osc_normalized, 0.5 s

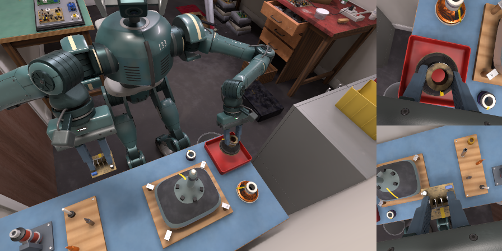R 461 -254 333, 34 -2 -94, -7 -100 0, 27. L 471 189 115, 43 -4 -90, -9 -100 0, 39. Base. Camera 719 -207 763, -48 34 -81, 49 87 8

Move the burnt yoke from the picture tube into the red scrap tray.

[0.000, 0.000, 0.000, 0.000, 0.000, 0.000, 0.99, -0.005, 0.014, -0.103, -0.003, -0.009, 0.016, 0.46, 0.000, 0.000, 0.000]
